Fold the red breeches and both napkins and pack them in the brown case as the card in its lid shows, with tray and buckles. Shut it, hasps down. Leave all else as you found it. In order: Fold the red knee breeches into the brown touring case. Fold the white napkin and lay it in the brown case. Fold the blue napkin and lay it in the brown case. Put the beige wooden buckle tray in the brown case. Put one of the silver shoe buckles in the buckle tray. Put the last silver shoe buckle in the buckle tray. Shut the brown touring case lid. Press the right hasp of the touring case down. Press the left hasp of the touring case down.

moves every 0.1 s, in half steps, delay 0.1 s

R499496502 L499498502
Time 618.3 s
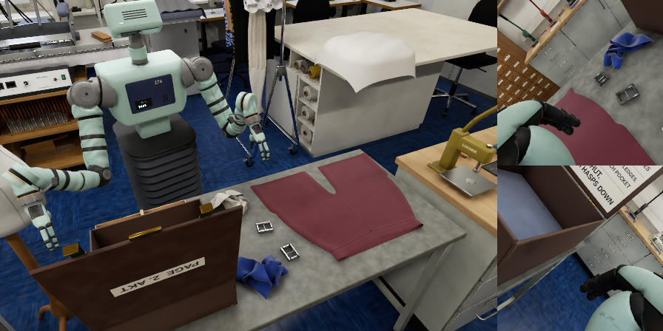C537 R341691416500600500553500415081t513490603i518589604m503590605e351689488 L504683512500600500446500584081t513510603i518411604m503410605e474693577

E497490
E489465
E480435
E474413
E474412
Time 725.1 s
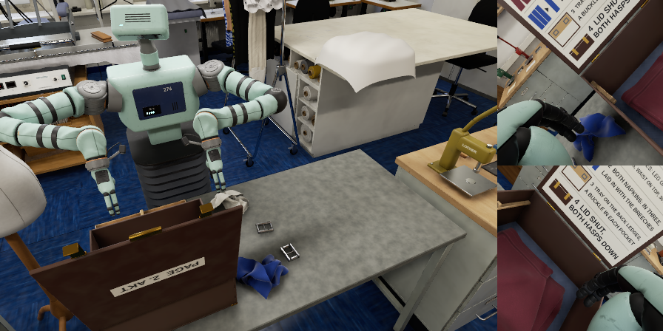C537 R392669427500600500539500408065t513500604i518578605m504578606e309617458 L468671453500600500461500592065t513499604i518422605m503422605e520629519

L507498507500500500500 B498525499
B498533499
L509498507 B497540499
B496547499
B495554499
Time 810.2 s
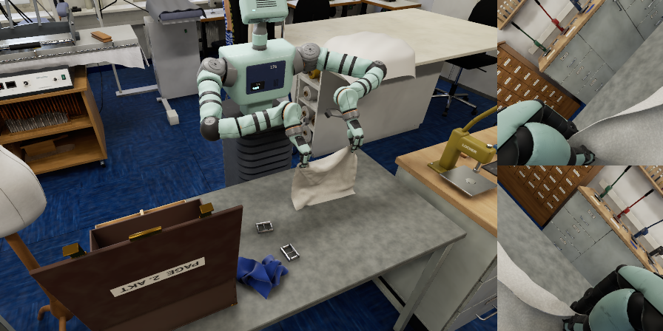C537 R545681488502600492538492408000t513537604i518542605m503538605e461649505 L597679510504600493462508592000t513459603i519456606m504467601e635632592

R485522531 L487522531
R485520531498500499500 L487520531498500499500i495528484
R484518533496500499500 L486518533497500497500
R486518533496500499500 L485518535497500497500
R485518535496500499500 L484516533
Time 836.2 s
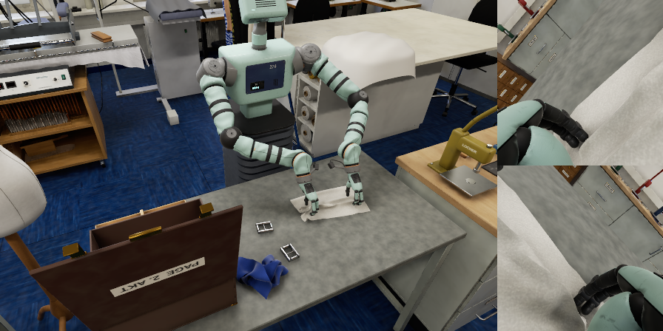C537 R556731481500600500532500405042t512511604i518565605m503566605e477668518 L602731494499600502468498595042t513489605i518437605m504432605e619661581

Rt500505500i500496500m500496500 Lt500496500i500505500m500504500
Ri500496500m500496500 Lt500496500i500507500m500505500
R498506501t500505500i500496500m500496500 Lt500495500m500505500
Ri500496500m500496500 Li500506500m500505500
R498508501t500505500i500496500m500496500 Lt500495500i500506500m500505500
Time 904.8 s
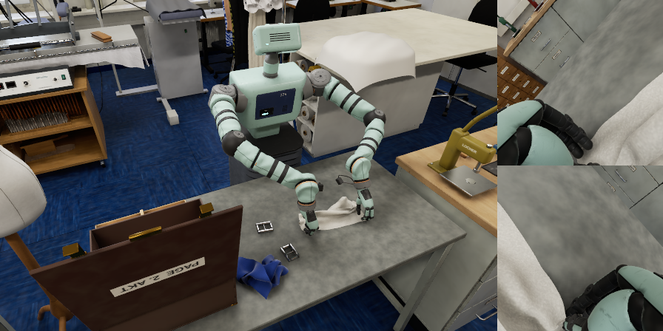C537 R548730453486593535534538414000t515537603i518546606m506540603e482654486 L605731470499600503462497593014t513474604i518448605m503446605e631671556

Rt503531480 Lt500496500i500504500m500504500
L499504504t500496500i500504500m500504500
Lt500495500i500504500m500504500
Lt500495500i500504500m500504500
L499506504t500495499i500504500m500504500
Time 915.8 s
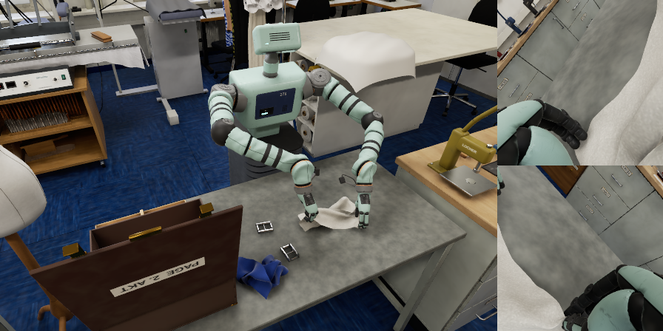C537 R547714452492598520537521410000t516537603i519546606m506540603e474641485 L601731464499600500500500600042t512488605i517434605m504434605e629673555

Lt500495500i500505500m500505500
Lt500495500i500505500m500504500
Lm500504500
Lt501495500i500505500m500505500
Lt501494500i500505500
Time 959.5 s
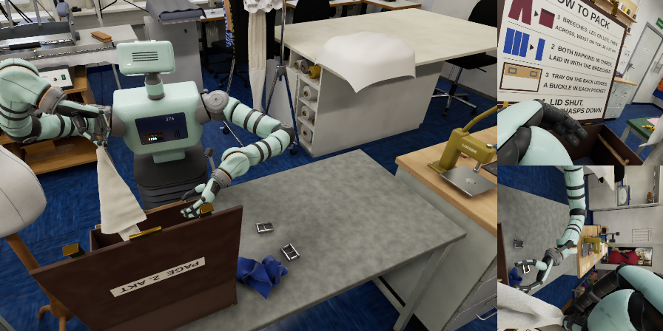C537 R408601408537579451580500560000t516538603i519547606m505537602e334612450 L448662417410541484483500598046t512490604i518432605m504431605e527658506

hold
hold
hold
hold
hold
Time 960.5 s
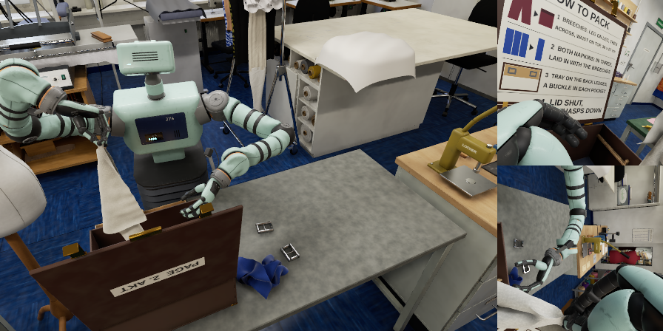C537 R408601408537579451580500560000t516538603i519547606m505537602e334612450 L448662417410541484483500598046t512490604i518432605m504431605e527658506

hold
hold
hold
hold
hold
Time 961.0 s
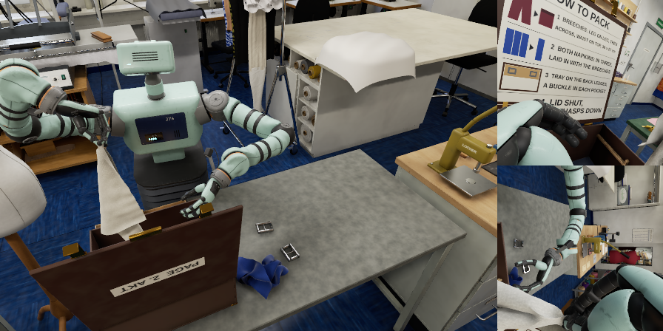C537 R408601408537579451580500560000t516538603i519547606m505537602e334612450 L448662417410541484483500598046t512490604i518432605m504431605e527658506

hold
hold
hold
hold
hold
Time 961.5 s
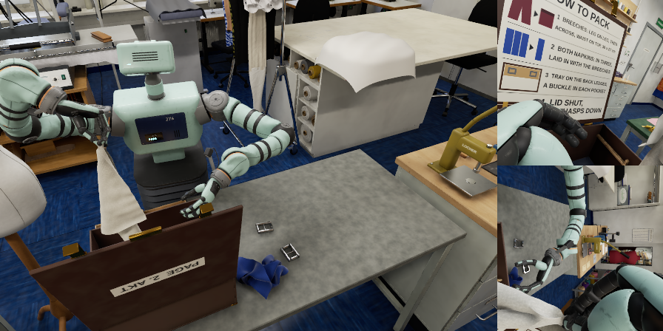C537 R408601408537579451580500560000t516538603i519547606m505537602e334612450 L448662417410541484483500598046t512490604i518432605m504431605e527658506

hold
hold
hold
hold
hold
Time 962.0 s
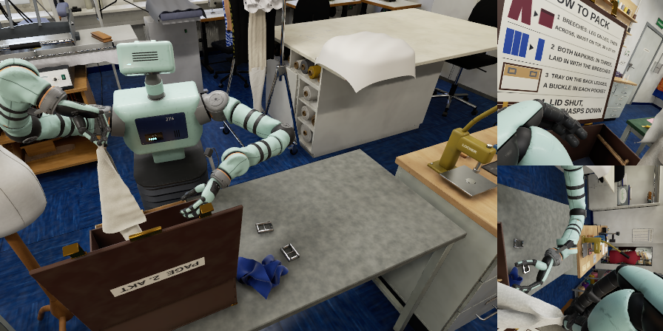C537 R408601408537579451580500560000t516538603i519547606m505537602e334612450 L448662417410541484483500598046t512490604i518432605m504431605e527658506

hold
hold
hold
hold
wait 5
L488494500500498502500t500498500i500501500
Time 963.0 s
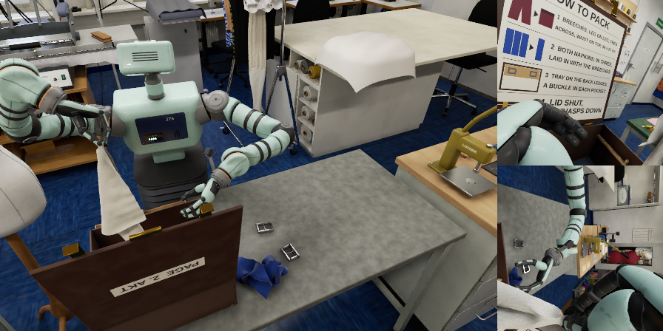C537 R408601408537579451580500560000t516538603i519547606m505537602e334612450 L448662417410541484483500598046t512490604i518432605m504431605e527658506

L477494494499498506500t501493500i500504500m500502500
L465492490498496510500t500498500i500501500
L456492487498494512500t500495500i500504500
L450494484496494512500t500502500i500499500
L450494484496494512500e463532467
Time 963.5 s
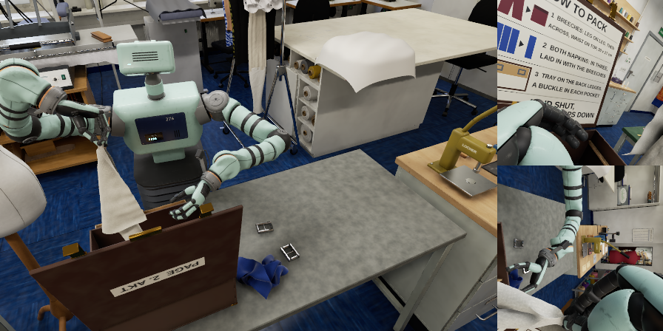C537 R408601408537579451580500560000t516538603i519547606m505537602e334612450 L440661414408534481479500598039t513485604i518435605m504433605e523662501

L450496486498494510500e461530469
L450498486499496508500e459530469
L450498486499498508500e456528470
L454500486e458522473
L464500488497498504500e465516480
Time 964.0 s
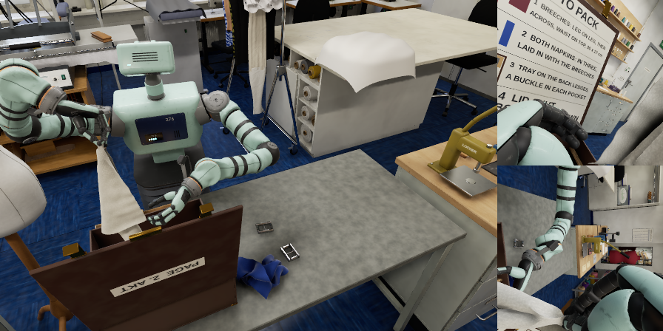C537 R408601408537579451580500560000t516538603i519547606m505537602e334612450 L426660408406526477476499597042t513488604i518433605m504433605e512670493

L473500493e474512486
L486498500e485506491
hold
hold
L500496502
hold
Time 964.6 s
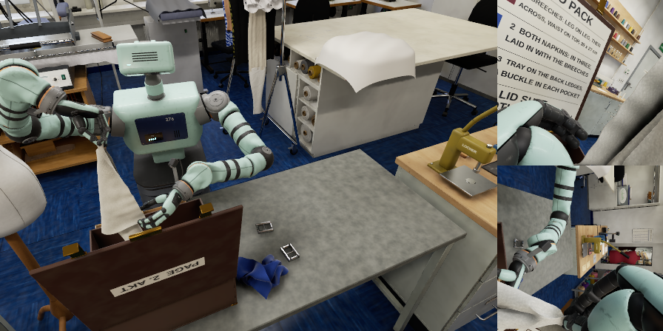C537 R408601408537579451580500560000t516538603i519547606m505537602e334612450 L421661407406524476475500597042t513488604i518433605m504433605e506673489

Lt500494500i500505500m500505500
L498498502500502500500t500489500i500511500m500510500
L496500501t500495500i500503500m500501500
L494502501t501484497i500510498m500504499
Lt500499500i500504500m500503500
Lt500499501
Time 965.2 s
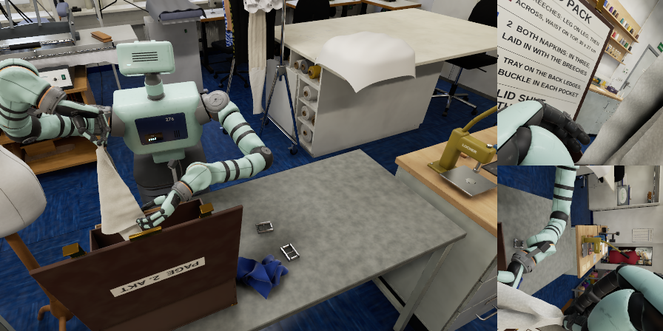C537 R408601408537579451580500560000t516538603i519547606m505537602e334612450 L420661406406524477476500597026t513478604i518441605m504438605e506673489

Lt499503501m500503501
Lt500493499i500505499m500502500
L500496502t502479493i500513496m500506498
Lt500497500i500504500m500504500
Lt499501502i500501502m500503501
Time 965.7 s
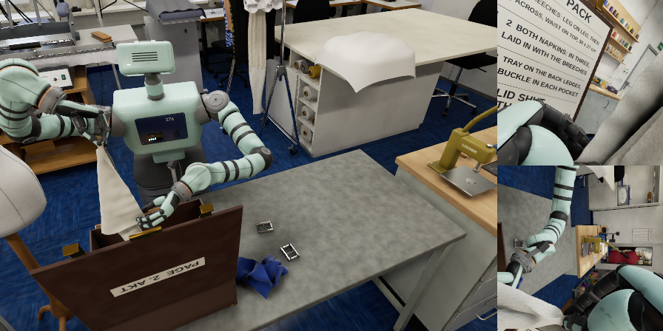C537 R408601408537579451580500560000t516538603i519547606m505537602e334612450 L420661406406524477476500597010t513469603i518450604m504445604e506673489

Lt499505503i500499502m500503501
Lt500500501i500504500m500504500
Lt500496500i500506500m500505500
Lt500495500i500506500m500505500
Li500506499m500505500
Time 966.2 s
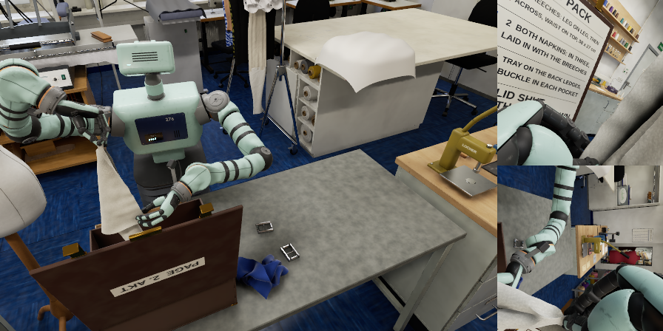C537 R408601408537579451580500560000t516538603i519547606m505537602e334612450 L420661406406524477476500597004t513469604i518454606m504451605e505673489

Lt500496500i500507498m500505500
Lt500494500m500505500
Lt500493499m500505500
Lt500497499i499502499m500505500
Lt501488496i498507497m500503498
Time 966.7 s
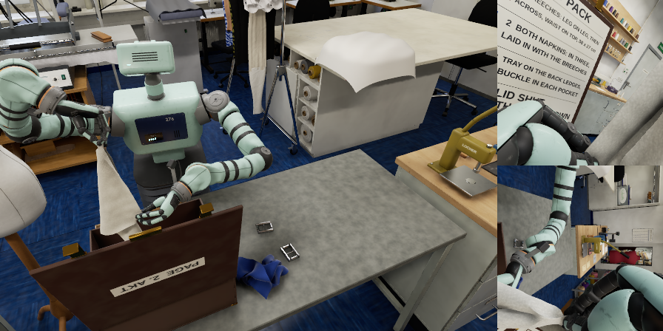C537 R408601408537579451580500560000t516538603i519547606m505537602e334612450 L420661406406524477476500597000t512467606i519457606m504457606e505673489

Lt503473489i497517492m500507495
Lt506461479i497525486m501511492
Lt507460475i496528484m501512492
Lt507463476
Lt508465477
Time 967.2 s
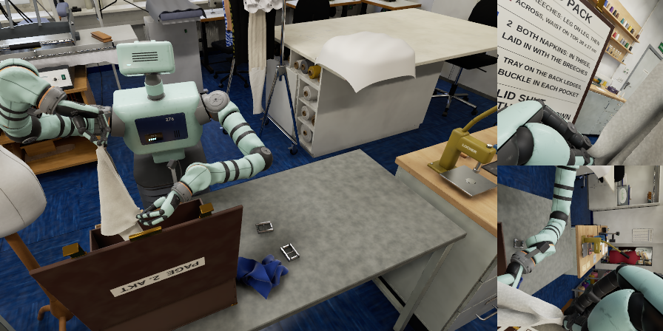C537 R408601408537579451580500560000t516538603i519547606m505537602e334612450 L420661406406524477476500597000t510461604i518459605m502458605e506673489

hold
hold
Lm501513492
R502498502
hold
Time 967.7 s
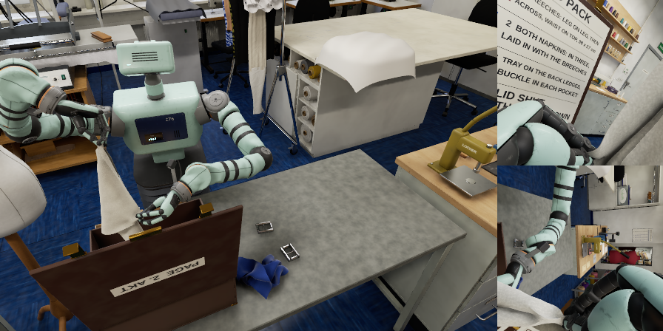C537 R408601408537579451580500560000t516538603i519547606m505537602e334612450 L420661406406524477476500597000t510460604i518460605m503457605e506673489

hold
hold
hold
hold
hold
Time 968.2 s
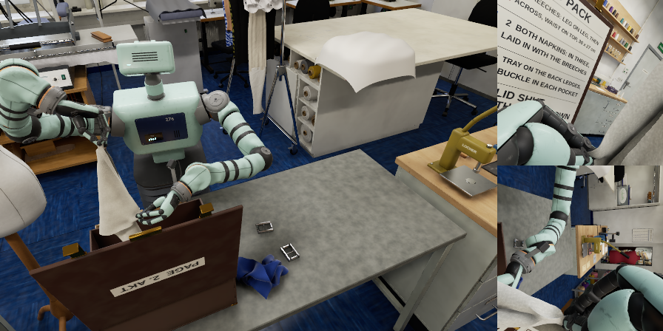C537 R408601408537579451580500560000t516538603i519547606m505537602e334612450 L420661406406524477476500597000t511460604i519460605m504457605e505673489

hold
hold
hold
hold
hold
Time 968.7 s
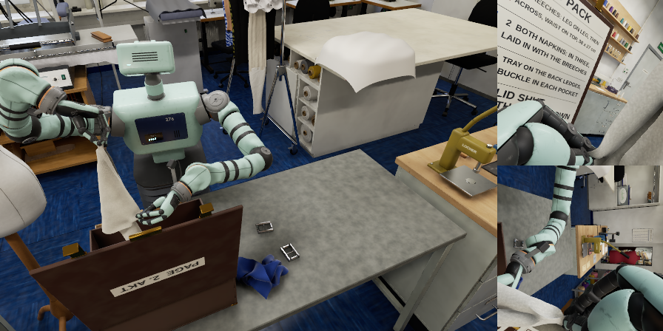C537 R408601408537579451580500560000t516538603i519547606m505537602e334612450 L420661406406524477476500597000t511460604i518460605m504457605e505673489

hold
hold
hold
hold
hold
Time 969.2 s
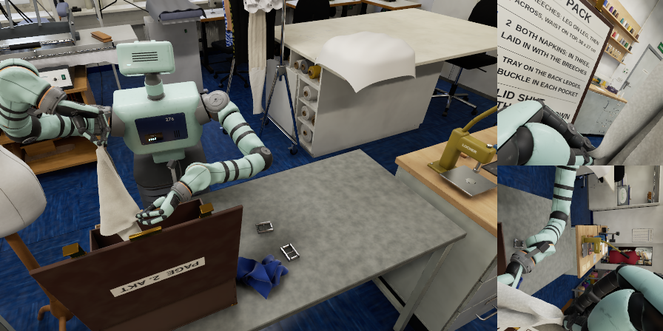C537 R408601408537579451580500560000t516538603i519547606m505537602e334612450 L420661406406524477476500597000t511460604i518460605m504457605e505673489

hold
hold
hold
hold
hold
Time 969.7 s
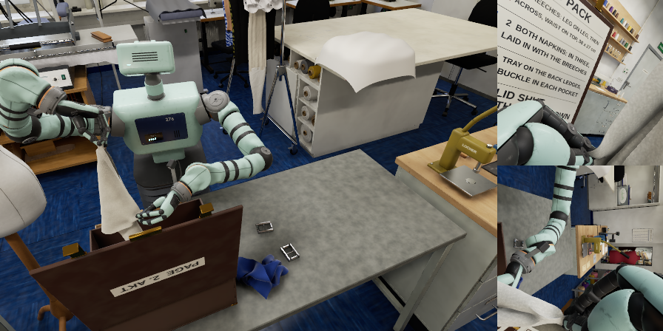C537 R408601408537579451580500560000t516538603i519547606m505537602e334612450 L420661406406524477476500597000t511460604i518460605m504457605e505673489

hold
hold
hold
hold
hold
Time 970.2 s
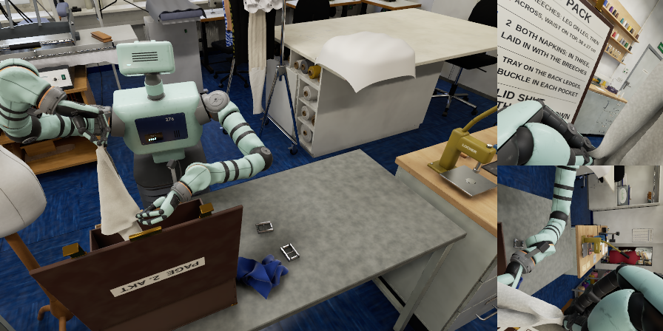C537 R408601408537579451580500560000t516538603i519547606m505537602e334612450 L420661406406524477476500597000t511460604i518460605m504457605e505673489

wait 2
R498498500498500500500 L507494509501500496500
R492500497 L514492514502500490500
R489504494498500498500 L521486520502500486500
R486508489 L526482525503500480500
R482510489496500497500e493520493 L532478530504500474500
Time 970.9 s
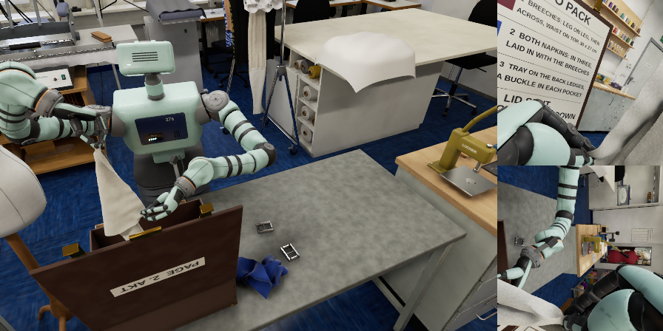C537 R406603406538578450580500560000t516538603i519547606m505537602e333613450 L423660409408532477476500597000t511460604i519460605m504457606e509669490

R480512488 L536474530505500470500
R479514490496500499500 L536470528505500470500
R481516493496500497500 L535468524505500470500
R481520495496500497500 L535468522503500468500
R480522499 L535468520503500468500
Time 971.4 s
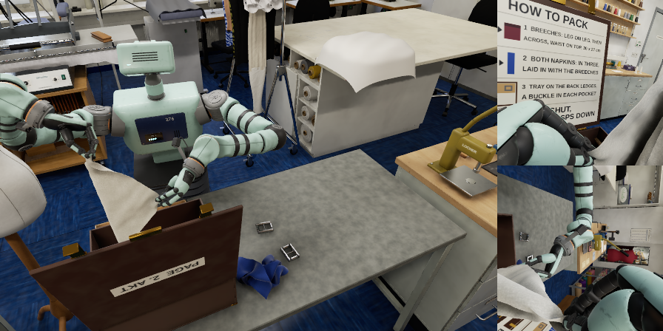C537 R401607403539576448580500560000t516538603i519547606m505537602e328618449 L434654416421557478476503597000t511460604i518460605m504457606e517652493

R482522501498500498500 L534464518503500470500
R486522502496498497500 L530462517503500470500
R488524502 L528462517503500468500
R489528502498500500500 L526460516503502468500
R492530501496500497500 L524458514501502470500m500514492
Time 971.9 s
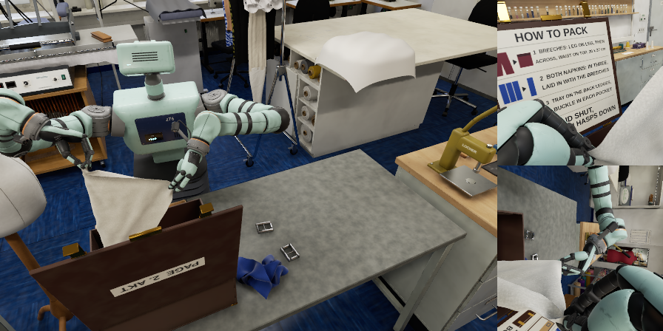C537 R397615402541574446580500560000t516538603i519547606m505536601e322625450 L443645420441578480477507597000t511460604i518460605m504457606e520636496

R491532503 L520456513501500470500
R495532503498500498500 L518456513501500468500
R497532504498500498500 L514456512501500470500
R501534506496500497500 L512456512501502470500t507465478
R505534507 L510456512501502470500
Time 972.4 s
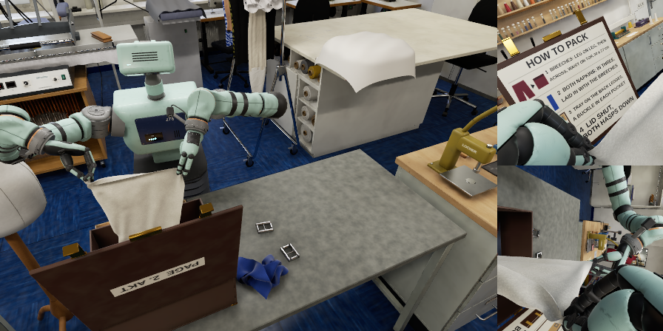C537 R396624402542571444580500560000t516538603i519547606m505536601e316632451 L449634424465592482481512597000t511460604i518460605m504458606e517623497

R507532507498500500500 L507456507499502469500
R509534510498500498500m499497498 L503456505499502469500
R511534510496500497500 L499456506501502470500
R514532512 L497456508499502469500
R518532515496498497500 L495456507497502469500
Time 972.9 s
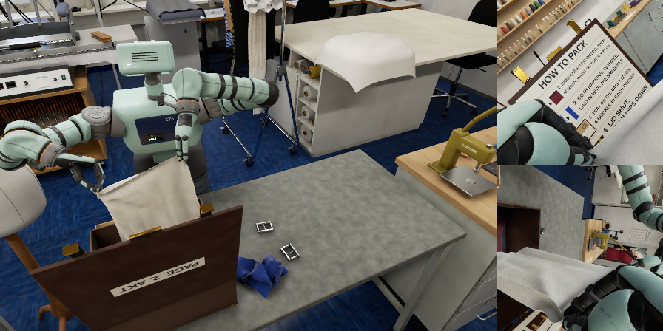C537 R398635404543569442580500560000t516538603i519547606m505536601e312638452 L451623425493598482488517598000t511460604i519459605m504457606e509611496

R520532515e498518500 L495458505499502469500
R522530514498500498500 L493460505499502469500
R524530514496500497500 L491462505497504469500
R528528515 L489462502497504471500
R530526517498500500500 L488464502499502471500
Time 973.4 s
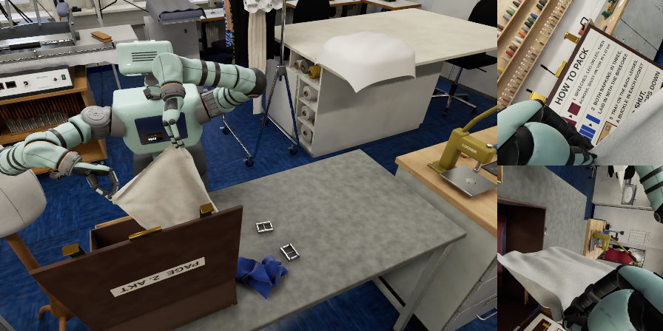C537 R404644407545566440580500560000t516538603i519547606m505536601e311644452 L449613425521596481496521598000t511459604i519459605m504457606e499602495

R530522517498500500500 L487470504498502473500
R526518514498500498500 L488474502498504477500
R522514514498500500500 L490480500497502483500
R517510509498500500500 L494484501498502488500
L497490504
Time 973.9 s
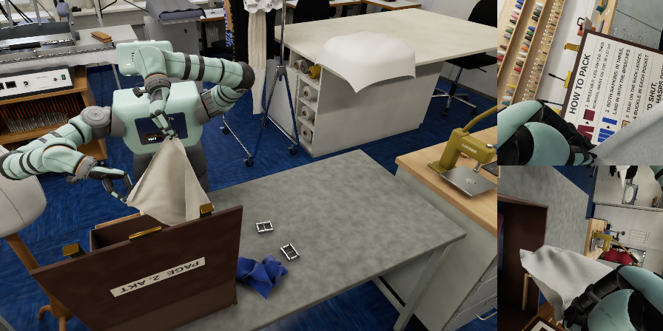C537 R411649411546564439580500560000t516538603i518548607m505536601e313647450 L446606424541589479503522598000t511459604i519459605m504457606e490596494

hold
R501498504 Lm501514491
hold
hold
hold
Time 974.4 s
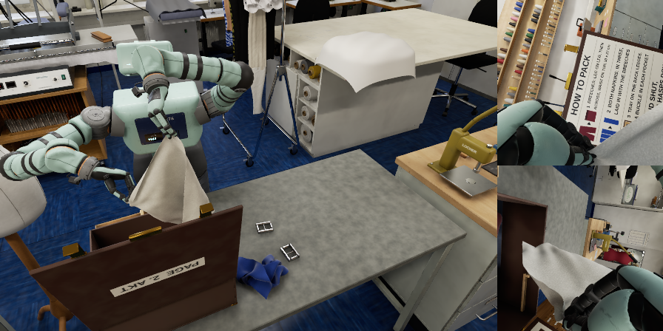C537 R412650411547564439580500560000t516538603i518548607m505536601e313648450 L446606424542588479504522598000t511459604i519458605m503459605e489596494

hold
R500498500
hold
hold
L501496504
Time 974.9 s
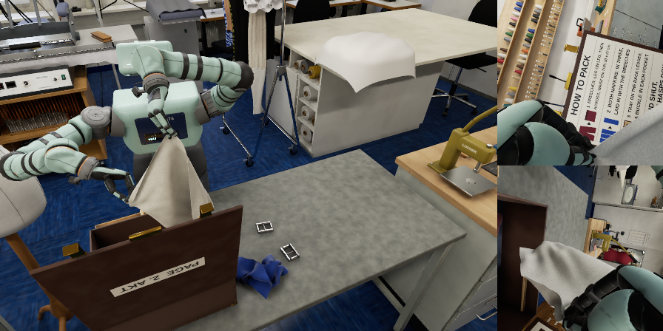C537 R412650411547564439580500560000t516538603i518548607m505536601e313648450 L446606424542588479504522598000t511459604i519458605m503459605e489596494

hold
hold
hold
hold
hold
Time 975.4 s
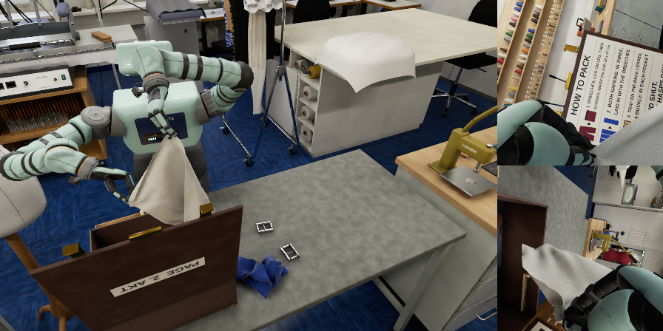C537 R412650411547564439580500560000t516538603i518548607m505536601e313648450 L446606424542588479504522598000t511459604i519458605m503459605e489596494

hold
hold
hold
hold
hold
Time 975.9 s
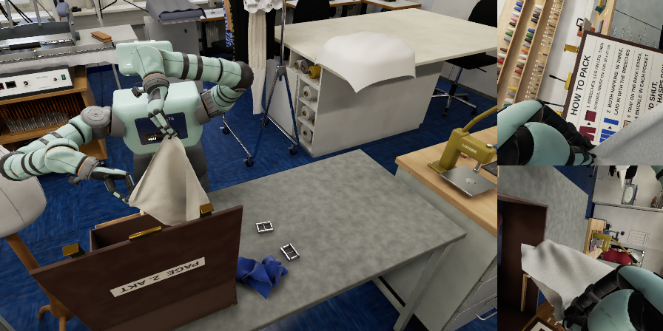C537 R412650411547564439580500560000t516538603i518548607m505536601e313648450 L446606424542588479504522598000t511459604i519458605m503459605e489596494

R511508506
R522518512498500500500
R526520513
R526522513498500500500
R526522513498502500500
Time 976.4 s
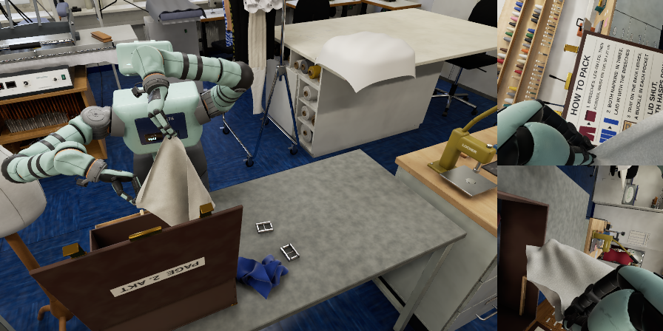C537 R416654413547563438580500560000t516538603i518548607m505536601e315650449 L446606424542588479504522598000t511459604i519458605m503459605e489596494

R524518512498502500500
R515510509498500500500
hold
hold
hold
